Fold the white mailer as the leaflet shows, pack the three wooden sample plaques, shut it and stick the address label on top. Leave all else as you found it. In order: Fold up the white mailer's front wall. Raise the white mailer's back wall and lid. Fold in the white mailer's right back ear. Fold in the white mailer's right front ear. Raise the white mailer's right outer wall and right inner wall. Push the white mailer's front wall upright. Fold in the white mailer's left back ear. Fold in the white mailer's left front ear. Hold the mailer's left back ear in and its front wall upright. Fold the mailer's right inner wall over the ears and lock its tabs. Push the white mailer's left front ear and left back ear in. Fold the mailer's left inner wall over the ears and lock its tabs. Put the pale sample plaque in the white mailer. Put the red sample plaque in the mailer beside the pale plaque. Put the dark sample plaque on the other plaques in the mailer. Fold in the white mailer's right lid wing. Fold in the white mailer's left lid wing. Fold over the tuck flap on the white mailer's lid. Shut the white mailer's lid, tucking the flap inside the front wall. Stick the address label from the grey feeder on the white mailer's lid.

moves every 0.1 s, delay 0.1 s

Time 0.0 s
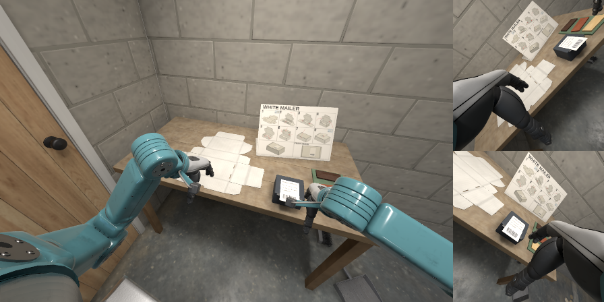C538 R561608316500600500541500591096t515488623i521606624m504606625e607577248 L481597330500600500459500409096t515512623i521394624m504394625e424602292 E525538

hold
R500503500e497508499 L500503500
R500510500e493524498 L500510501e496506503
R500518500e489538498 L501520502499500501500e495514505
R500524501e488545498 L501528503498500501500e497521502
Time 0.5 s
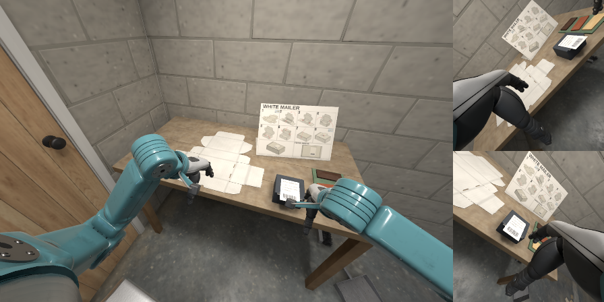C538 R561608315500600500541500591096t515488623i521606624m504606625e605579247 L481598330500600500459500409096t515512623i521394624m504394625e423600292 E525538

R501528501e487545496 L501534503498500501500e497525497
R500526500e490540498 L501531502498500501500e498524498
R499522499e491535500 L501527502498500501500e500523501
R499520500e491533501 L501525502e501522502
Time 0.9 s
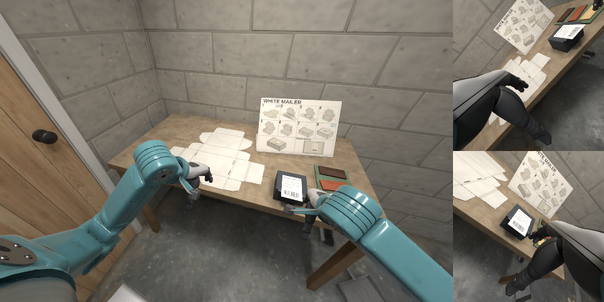C538 R559610312500600500541500591096t515488623i521606624m504606625e598590242 L480602328498600496459496409096t515512623i521394624m504394625e421602289 E525538

R500519500e491534502 L501526502498500500500e501523502
R500518500e489535502 L501525502498500501500e502523504
R500513500e487534504 L501519502e504521508
R500506500e486524502 L501509501e503512506
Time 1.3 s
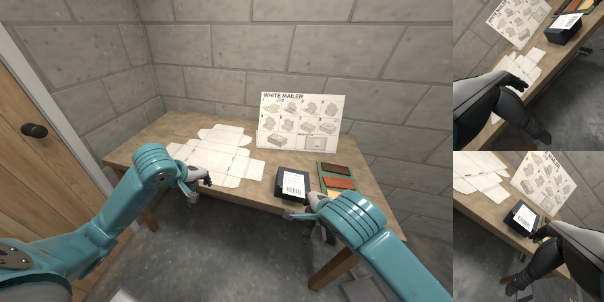C538 R558609309500600500541500591096t515488623i521606624m504606625e594593240 L479604326497600494459493409096t515512623i521394624m504394625e420601287 E525538

Re491511500 L500502500
hold
hold
hold
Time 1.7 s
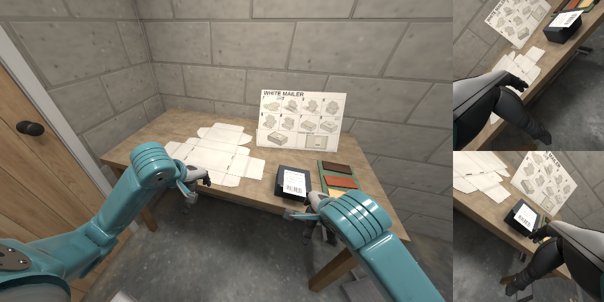C538 R558607309500600500541500591096t515488623i521606624m504606625e589597240 L479603325497600494459493409096t515512623i521394624m504394625e420602288 E525538

hold
R506499497501500499500t500501500i500499500 L504501505499500500500t500499500i500501500e500495508
R511497495502500499500t500508502i500495501m500497500 L509501510498500500500t500492502i500505501m500503500e499490516
R514496494503500499500t500501501i500499501m500498500 L512500513498500501500t500499500i500501500m500502500e500487519
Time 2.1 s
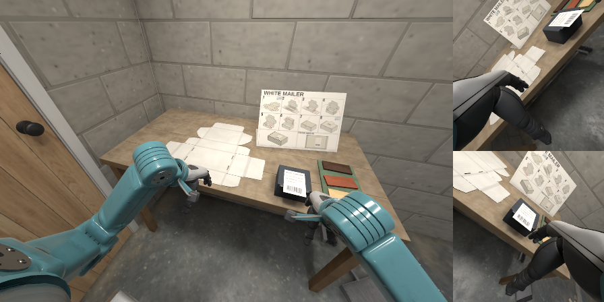C538 R560607308501600501541499591096t515489623i521604625m504606625e590597239 L480603326497600493459492409096t515511623i521396625m504394625e420601288 E525538

R514495494t500505501i500495501m500495500 L511500513498500501500t500495501i500505501m500505500e500486518
R514495494502500499500t500504500m500495500 L511500513m500505500e500486517
R514496494503500499500i500494500m500495500 L511501513499500500500t500494500i500507500m500505500e500487517
R514496494503500499500i500496500m500495500 L511501513498500500500t500495500m500505500e501487516
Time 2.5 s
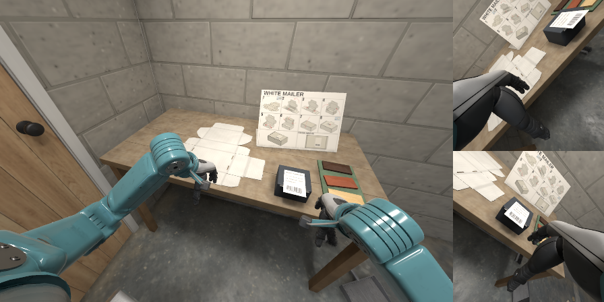C538 R565605306502600505541495591090t515494624i521599626m504600625e595597235 L484603332495599490459489409090t515505625i521401626m504400625e420596296 E525538

R514495494502500498500t500504500i500496500m500495500 L511501513498500501500t500496500i500504500m500505500e502486515
R514495494502500498500t500506500i500496500m500495500 L511500512498500501500t500496500i500503500m500505500e503486515
R513496494503500499500t500496499i500496500m500495500 L511500512t500495500i500505500m500505500e504487514
R514496494503500499500t500491499i500496500m500495500 L511501513498500500500t500495500m500505500e507492511
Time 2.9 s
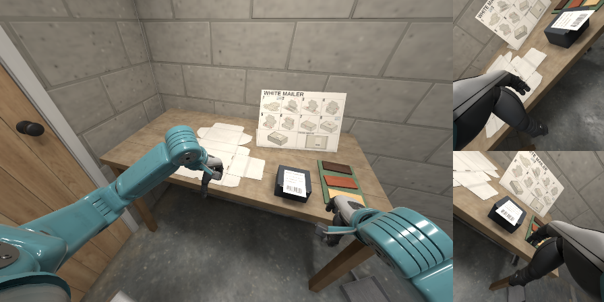C538 R572603303504599509541490591078t515500625i521592625m504594625e600596229 L490603337494599487459486410076t515499624i521408625m504407625e422589305 E525538

R514495495502500499500t500492499i500495500m500495500 L511501513t500495500i500503500m500502500
R513496495502500499500m500495500 L511501512498500501500t500482500i500512501m500506500
R514496494503500499500t500507501i500497500m500498500 L511500513t500496500i500505500m500505500
R514496494503500499500t500521503i500489500m500494500 L511500513499500501500t500499500i500503500m500505500
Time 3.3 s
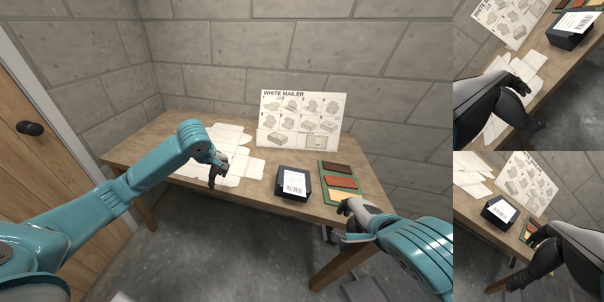C538 R578601301506599513541486590079t515494625i521587625m504588625e604595223 L494603343493599484459483410056t515486625i521417626m504413625e427587308 E525538

R514495494503500499500t500504500i500496500m500495500 L511500512499500500500t500501500i500502500m500505500
R514496494502500498500t500503499i500496500m500495500 L511501513498500500500t500498500i500503500m500505500
R514495494502500498500t500502498i500497500m500495500 L511501513498500501500t500497500i500505500m500505500
R514496494502500499500t500507499i500496500m500495500 L511500513t500496500m500505500
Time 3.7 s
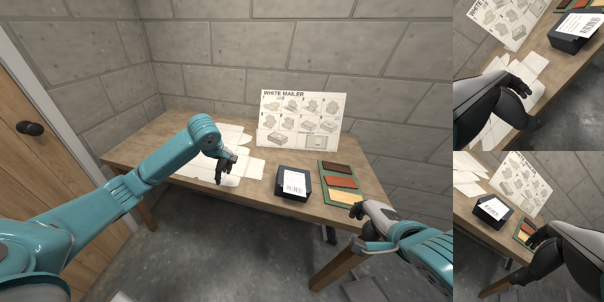C538 R583599299508598516540482590065t515502625i521581626m504583625e607594219 L498604348492598482460480411054t515488625i521419626m504418625e431586310 E525538

R513496495502500499500t500509500m500496500 L510500511499500500500t500493499i500505499m500503499
R508497496502500499500t500504500i500496500 L506500507t501482497i500512498m500506499
Rt500514499i500490499m500494499 Lt500499500i500501500m500501500
Rt500501500i500501500m500499500 L500500501t499505501i500496501
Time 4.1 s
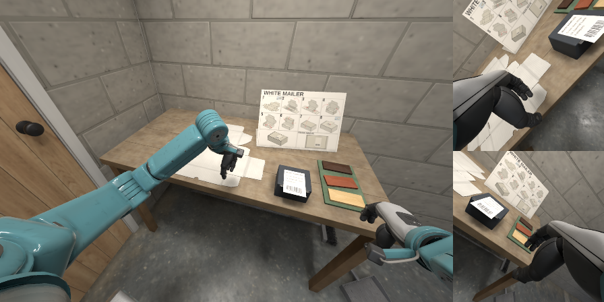C538 R587597297509598519540479589051t515511625i521576626m504578625e610592214 L501604351492598480460479411035t516476623i521428624m504424624e436584312 E525538

Rt500501500i500503500
Rt500499500i500505500 Lt500504500
B501502500
Rm500501500 B505508502
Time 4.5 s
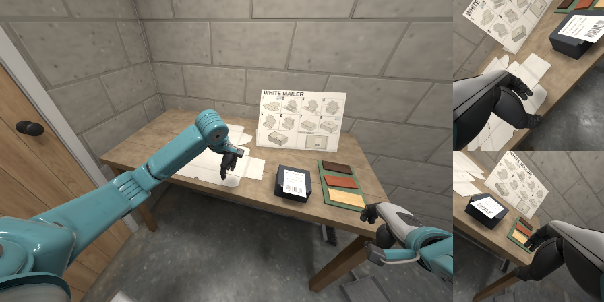C538 R588597297509598519540479589047t515515624i521577625m504577625e610592214 L501604352492598481460479411046t515484624i521422626m504422625e436584312 E525538

B511516504
R499501502 B517525506
B522532507
B527539508
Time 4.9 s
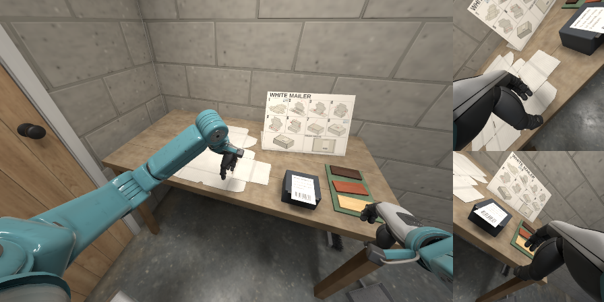C538 R587598297509598519540479589047t516516624i521577625m504578625e610592214 L501604352492598481460479411047t515484624i521422626m504422625e436584313 E525538

B530545510
B533550511
B535553512
B537555512
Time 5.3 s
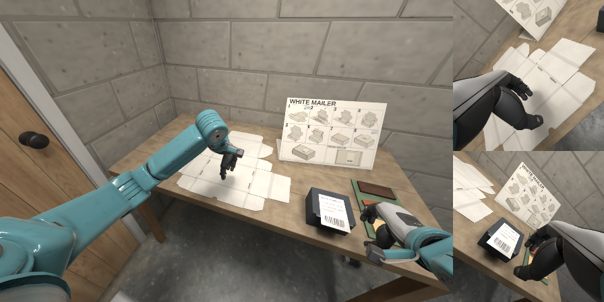C538 R588598297509598519540479589047t516516624i521577625m504578625e612592210 L501604352492598481460479411047t515484624i521422626m504422625e439584310 E525538

B537556512
B537555512
B536553512
B533550511
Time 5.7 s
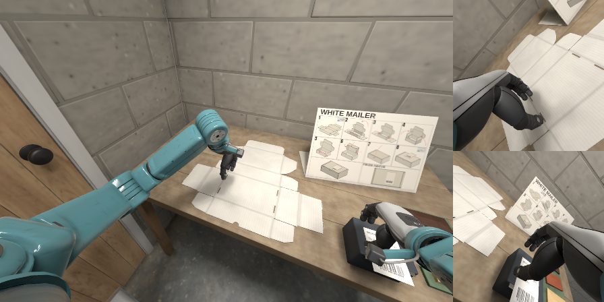C538 R588598297509598519540479589047t516516624i521577625m504578625e610592214 L501604351492598481460479411047t515484624i521422626m504422625e436584312 E525538

B530545510
B527540509
B522533508
B517526506
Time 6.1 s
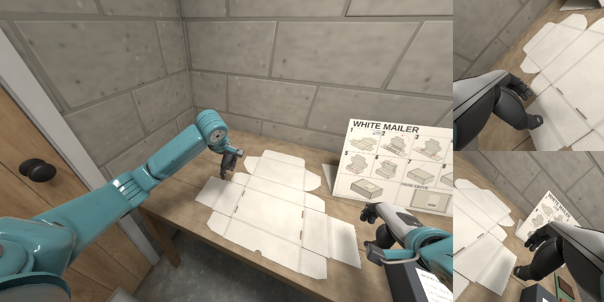C539 R588598297509598519540479589047t516516624i521577625m504578625e610592213 L502604351492598481460479411047t515484624i521422626m504422625e436584312 E525538

B512518504
B506509502
L501500499500500501500
hold
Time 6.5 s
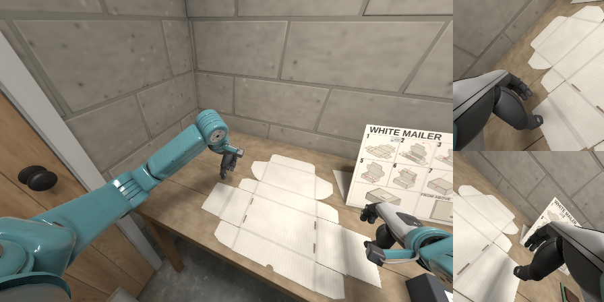C539 R588598297509598519540479589047t516516624i521577625m504578625e610592213 L502604351492598480460479411047t515484624i521422626m504422625e437584312 E525538

hold
hold
hold
hold
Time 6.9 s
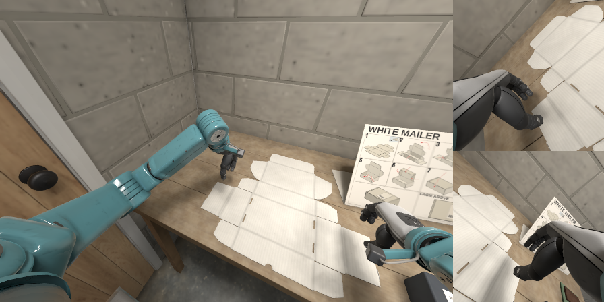C538 R588598297509598519540479589047t516516624i521577625m504578625e610592214 L501604351491598481460479411047t515484624i521422626m504422625e436584313 E525538

E498501
E481510
E453525
E425539
E412546
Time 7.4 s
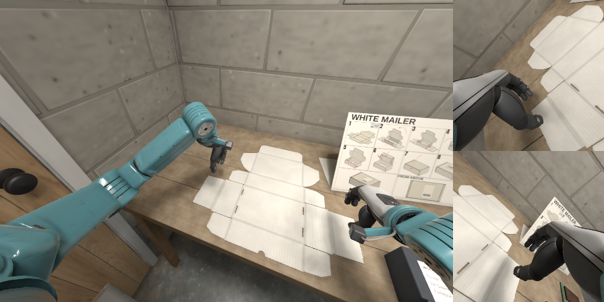C542 R579596307507598520530479593047t516516624i521577625m504578625e611591227 L488602351494598480470479407047t515484624i521422626m504422625e427583305 E519542

E422541
E450526
hold
hold
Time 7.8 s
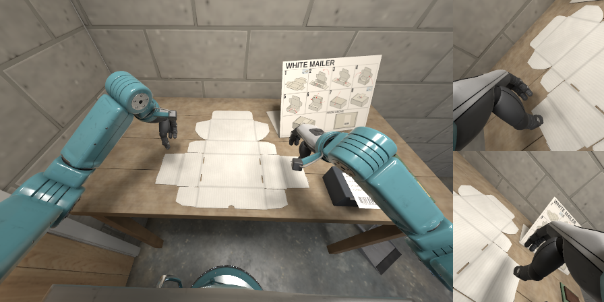C551 R552593329500598521500479598047t516516624i521577625m504578625e606588262 L451599343500598479499479402047t515484624i521422626m504422625e408580281 E501551

hold
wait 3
Li500499500
Lt500507501i500490499m500496500
Lt500525499i500472495m500480498
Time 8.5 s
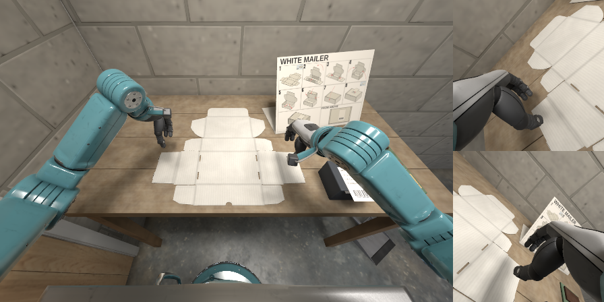C551 R550593330500598521499479598047t516516624i521577625m504578625e606588264 L449599343500598479501479402047t515484624i521422626m504422625e407580280 E500552

Lt500540491i500459487m500464493
Lt499541484i500462484m500458486
Lt498528484i500475486m500472488
Lt500514489m500484491
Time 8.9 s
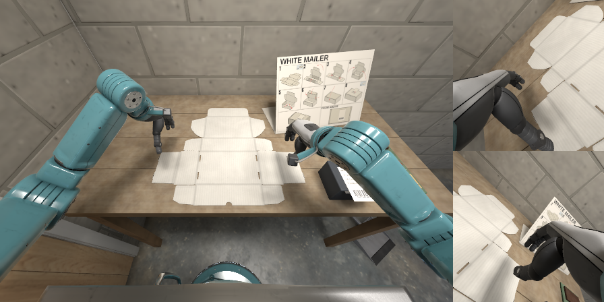C551 R550593330500598521499479598047t516516624i521577625m504578625e606588264 L449599343500598479501479402096t514531612i521374610m504378614e407580280 E500552

Lm500492495
Lt501502497
R500503498 Lt501498502i500503503m500500501
R501516493 L500502501t500496503i500502501m500502501
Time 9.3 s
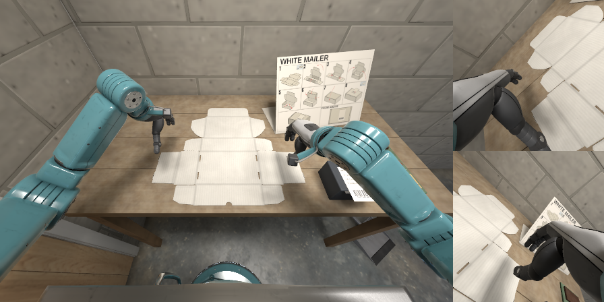C551 R550593330500598521499479598047t516516624i521577625m504578625e606588264 L449599343500598479501479402096t515536606i521370607m504370609e407580280 E500552

R502530487 L500504501t500498502i500502502m500503502
R503536483 L501505501t500497503i500501501m500501501
R503536483 L501504501t500493505i500506504m500503502
R502536483 L501504501t500499501i500503502m500502502
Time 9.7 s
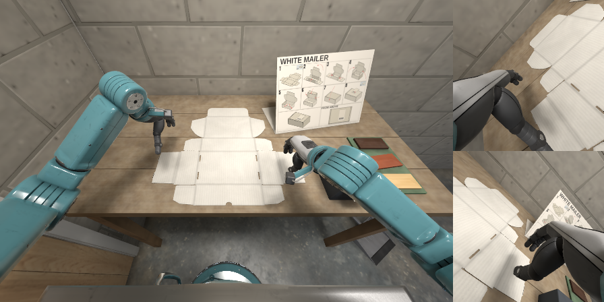C551 R551605324500598521499479598047t516516624i521577625m504578625e609590255 L449601343500598479501479402096t515532610i521373610m504373611e407580280 E500552

R502533485 L501504501t500497502i500504504m500505504
R501520491 L500505501m500504504
L500505502t500494504i500504504m500505504
L500505502t500493505i500506505m500505504
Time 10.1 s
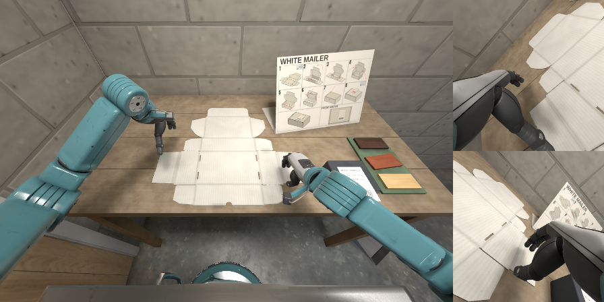C551 R552616319500598521499479598047t516516624i521577625m504578625e611592244 L450602344500598479501479402096t515528613i521378614m504378615e407581279 E500552

R500500500499501500500 L501504501t500496503i500507505m500505504
L501504501t500494503i500507504m500505503
R500500500500500500500 L500504501t500494503i500508504m500506503
L500504501t500494503m500506503
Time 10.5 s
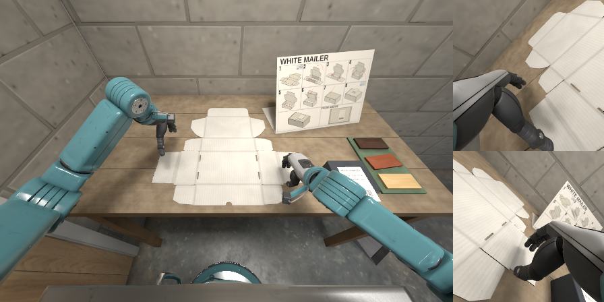C551 R552616319500598520500480598047t516516624i521577625m504578625e611592244 L450604344500598479501479402096t515521618i521386620m504384620e408581279 E500552

L500504501t500494504i500505503m500505503
L501505502i500504503m500504503
L501505502t500498501i500505503m500504503
L501504501t500495502i500505502m500505502
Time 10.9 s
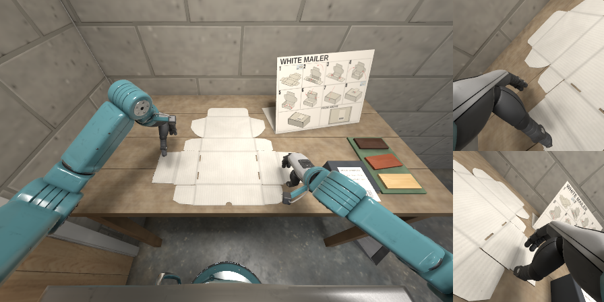C551 R552616319500598521499479598047t516516624i521577625m504578625e611592244 L450606345500598479501479402096t515514622i521392623m504390624e408582279 E500552

L501504501t500495502i500506502m500506501
L500504501i500503501m500506500
L500504501t500497501i500505500m500505500
L500504501t500495501m500505500
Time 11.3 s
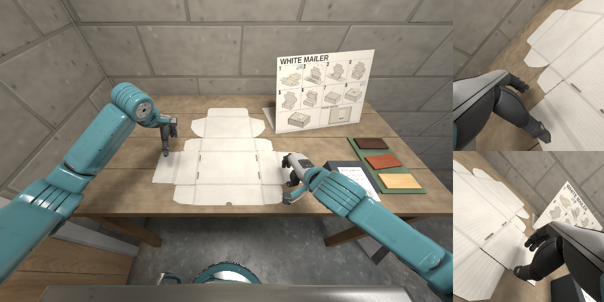C551 R552616319500598521499479598047t516516624i521577625m504578625e611592244 L450608345500598479501479402096t515509624i521398625m504398625e408582279 E500552

L501505502t500490502i500505501
L501505502t500498500i500502500m500503500
L501505501t500498499i500505500m500505500
L500504501t500499499i500503499m500505500
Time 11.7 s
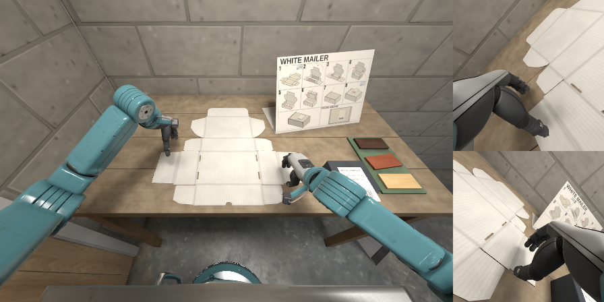C551 R552616319500598521499479598047t516516624i521577625m504578625e611592244 L451610346500598479501479402085t515503625i521404626m504402625e409583278 E500552

L500504501t500497499i501504499m500505500
L501504501t500495500i501504500m500505500
L501505501t500495500i500506500m500505500
L500505502t500494500m500505500
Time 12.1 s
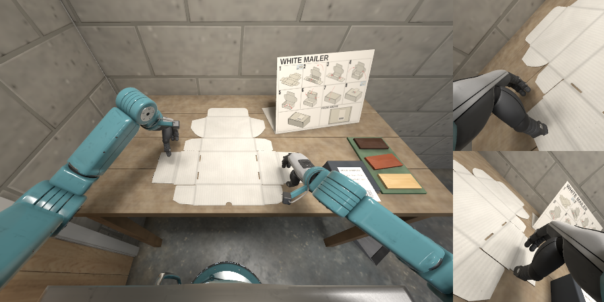C551 R552616319500598521499479598047t516516624i521577625m504578625e611592244 L451612346500598479501479402073t515498624i521411625m504410625e409584278 E500552

L500504502t500495500i500505500m500505500
L500504501t500495500m500505500
L501504501t500494500i500505500m500502500
L501504501t501480499i500513500m500506500
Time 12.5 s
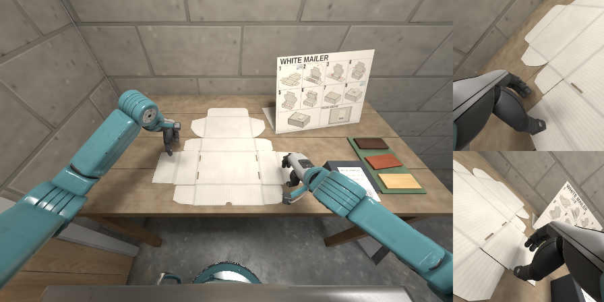C551 R552616319500598521499479598047t516516624i521577625m504578625e611592244 L451614347500598479501479402063t515493624i521415625m505415625e409584278 E500552

L500504502t500496500i500505500
L500504501501500500500t500498500i500502500m500505500
L500504501t499503500
hold
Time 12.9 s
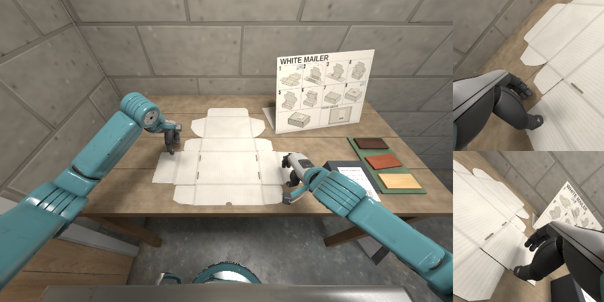C551 R552616319500598521499479598047t516516624i521577625m504578625e611592244 L451615347500598479501479402048t516485624i521422625m505420625e410584278 E500552

hold
hold
R500508500 L500508500
R500516500 L500517500
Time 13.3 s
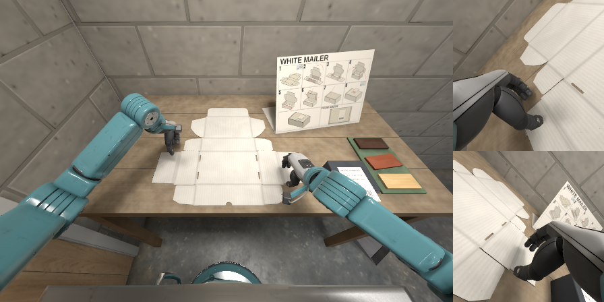C551 R552617319500598521499479598047t516516624i521577625m504578625e611592244 L451617348500598480501480402048t515485624i521422625m505421625e410585277 E500552

R500521500e501501493 L500521500
R500519500 L500519500
R500512500 L500512500
hold
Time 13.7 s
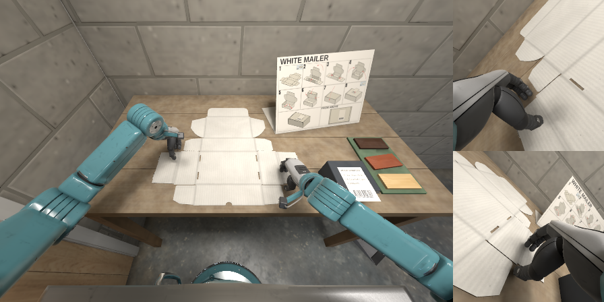C551 R552624319500598521499479598047t515516624i521577625m504578625e611593242 L451624348500598480501480402048t515485624i521422625m505421625e410587275 E500552

hold
hold
R498502503 L503500497
R495500506 L506499494
Li500499500
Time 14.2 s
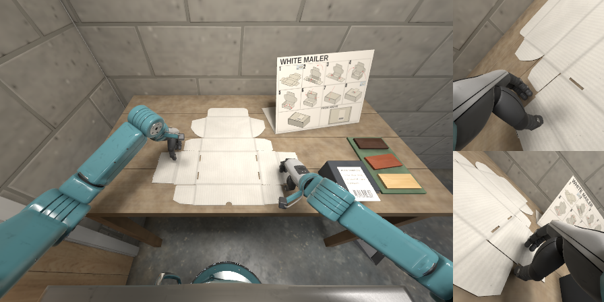C551 R552624320500598520499480598047t514515624i521577625m504578625e611593242 L451624347500598480501480402048t515485624i521422625m505421625e410587275 E500552

L502499499
hold
hold
hold
B500498505
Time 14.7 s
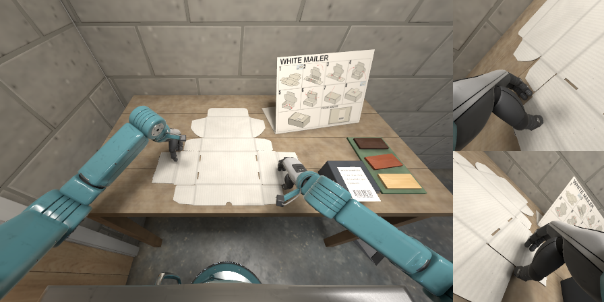C551 R551624321500598521499479598047t515516624i521577625m504578625e609594243 L453624346500598479501479402048t515485624i521421625m505421625e411588275 E500552

B501492519
B502485537
R500501501 B504480550
Lm499501500 B504479554
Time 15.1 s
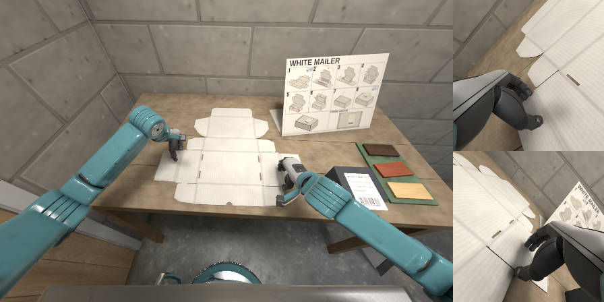C551 R551624321500598521499479598047t514515624i521577625m504578625e609594241 L453623346500598480501480402048t515485624i521421625m505421625e411588276 E500552

Rt502501500 B503481548
Rt502502501 Lm500501500 B502487533
B501495515
Rt502502500
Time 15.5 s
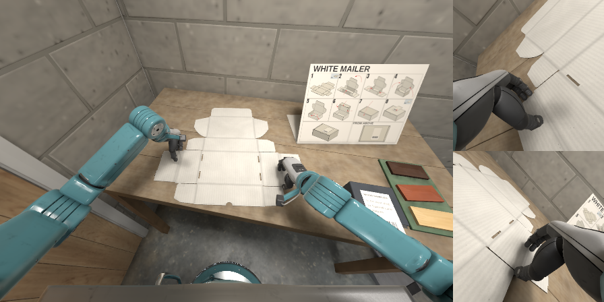C551 R550624321500598521499479598047t514515625i521577625m504578625e609594243 L453623346500598480501480402048t515485624i521421625m504421625e410588275 E500552

Rt503502500
R500501500
hold
hold
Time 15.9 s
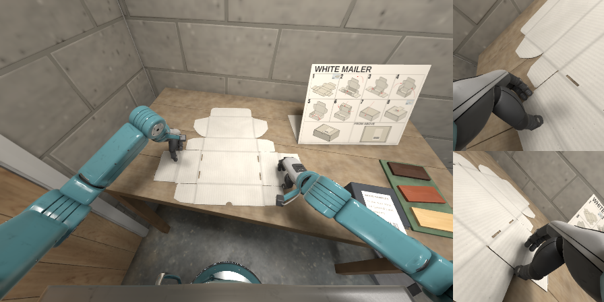C551 R551624321500598521499479598046t515517625i521577625m504578625e609594243 L453624346500598479501479402048t515485624i521421625m504422625e411588275 E500552

Rt502500500
hold
Rt502499500
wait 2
R502481498 L498481502
R503464496t502499500 L496465504
R503471497t500499500 L497471503
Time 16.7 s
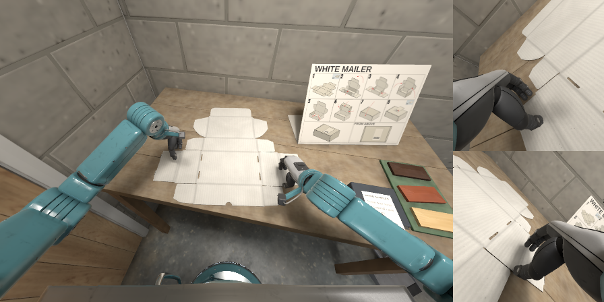C551 R551616320500598521499479598046t517516625i521577625m504578625e610593245 L452616347500598480501480402048t515485624i521421625m504422625e410585277 E500552

R501490499t498500500 L499489501
Rt498500500
hold
hold
Rt500499500i500502501m500499500
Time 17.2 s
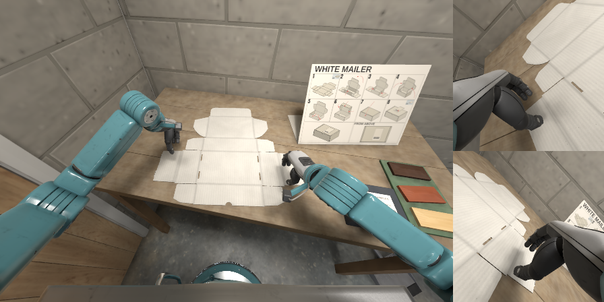C551 R552614319500598521499479598047t515516625i521577625m504578625e610592246 L452613347500598479501479402048t515485624i521421625m504422625e410584278 E500552

Rt500493501i499509502m500491497
Rt500483501i497518501m500474480
Rt500477499i495523498m501468460
Rt500480497i495518496m502480461
Rm501493473
